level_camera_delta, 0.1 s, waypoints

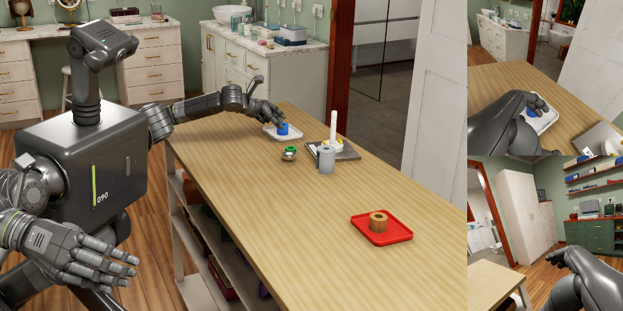R -199 472 665, 75 58 32, 55 -28 -79, 96, tips 15 -12 123, 21 106 124, 4 106 125, -13 107 122, -28 104 102. L 147 611 1623, 74 66 -7, -9 0 -100, 63, tips 15 -8 125, 24 -86 126, 6 -86 125, -10 -40 66, -21 -39 60. Base. Camera 699, -1 41 91, 100 2 0

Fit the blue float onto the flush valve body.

R500500500500500500500 L475516572500483501501t500500500i500500500m500500500l501500499 B500500500
